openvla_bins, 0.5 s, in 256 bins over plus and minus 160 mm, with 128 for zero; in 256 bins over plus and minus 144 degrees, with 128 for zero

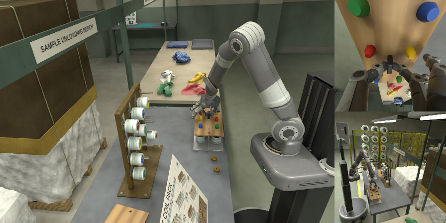R 257 11 1465, 6 59 81, -99 -5 11, 7, tips 0 -18 175, 30 94 176, 0 12 178, -30 103 173. Base. Camera 902, -5 -87 -50

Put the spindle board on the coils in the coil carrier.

129 150 140 128 128 128 0 128 128 128 128 128 128 128 128 128 128 128 128 128 128 128
